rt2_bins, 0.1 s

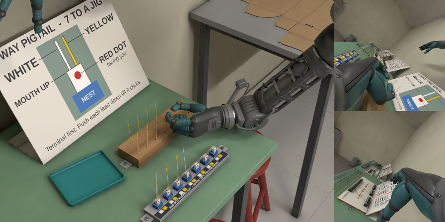R 517 -79 404, 40 7 -91, 90 16 41, 96, tips 15 -12 123, 21 106 124, 4 106 125, -13 107 122. L 217 27 97, 50 -86 0, -86 -50 -12, 6, tips 18 -32 106, 18 -62 108, 7 -43 74, -10 -40 66. Base. Camera 830 818 941, -47 -61 -64, -79 62 -1

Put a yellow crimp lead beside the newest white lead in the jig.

0 128 128 128 128 128 128 0 128 128 128 128 128 128 128 128 128 128 128 128 130 121 128 128 128 128 239 128 128 128 128 128 128 128 128 128 128 128 128 128 128 128
